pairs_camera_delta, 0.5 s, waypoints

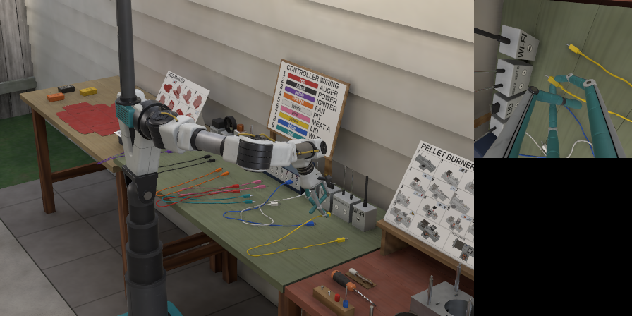R 329 200 2685, 41 77 49, -85 52 -12, 38, tips 0 54 154, 10 5 201, -10 5 201. Base. Camera 1330, 0 -92 -40

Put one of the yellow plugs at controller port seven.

position x=-115 y=-78 z=+170 rotation rx=-0.2 ry=-7.0 rz=-2.6 grip=-15 thumb thumb_x=+0 thumb_y=+0 thumb_z=+0 index index_x=-17 index_y=-1 index_z=-5 middle middle_x=+16 middle_y=-2 middle_z=-5 | base forward=+0 left=+0 turn_left=+0.0
